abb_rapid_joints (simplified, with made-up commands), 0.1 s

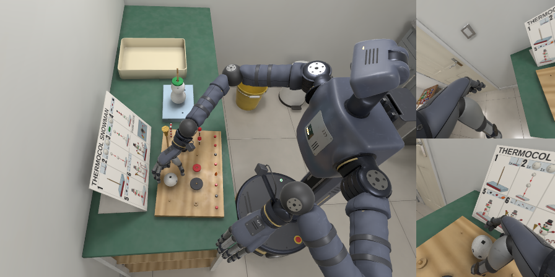R joints 71 26 -87 76 66 -36 55, 647 -1 71, -10 47 -88, 98 20 0, 86, tips 15 -4 124, 24 97 125, 7 97 125, -10 40 66, -21 39 59. L joints 95 68 -64 124 72 -105 70, 462 316 349, 0 0 -100, -92 -38 0, 96, tips 15 12 123, 21 -106 124, 4 -106 125, -13 -107 122, -28 -104 102. Torso joints 690. Base. Camera 619 469 1090, -12 -53 -84, -99 11 7
T_ROB_R: MoveAbsJ [71.0,25.9,-87.3,76.1,65.6,-35.8,54.8], v10, fine, tool0;
T_ROB_R: g_MoveTo 86.1;
T_ROB_R: Set_thumb [15.1,-3.9,124.1];
T_ROB_R: Set_index [23.8,97.0,125.4];
T_ROB_R: Set_middle [6.6,97.3,124.7];
T_ROB_R: Set_ring [-9.7,40.5,65.6];
T_ROB_R: Set_little [-21.3,38.7,59.1];
T_ROB_L: MoveAbsJ [95.3,68.5,-63.8,124.3,72.4,-105.0,69.9], v10, fine, tool0;
T_ROB_L: g_MoveTo 96.0;
T_ROB_L: Set_thumb [15.1,12.0,123.1];
T_ROB_L: Set_index [21.1,-105.7,124.2];
T_ROB_L: Set_middle [4.0,-106.2,125.3];
T_ROB_L: Set_ring [-12.5,-106.9,121.5];
T_ROB_L: Set_little [-28.1,-104.4,102.2];
Set_torso [689.8];
Set_base [0.0,0.0,0.0];

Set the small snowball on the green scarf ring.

T_ROB_R: MoveAbsJ [69.4,25.4,-87.2,74.6,65.6,-34.1,53.7], v100, fine, tool0;
T_ROB_R: g_MoveTo 86.2;
T_ROB_R: Set_thumb [15.2,-3.9,124.2];
T_ROB_R: Set_index [23.8,97.2,125.4];
T_ROB_R: Set_middle [6.6,97.5,124.7];
T_ROB_R: Set_ring [-9.7,40.4,65.4];
T_ROB_R: Set_little [-20.7,38.8,58.9];
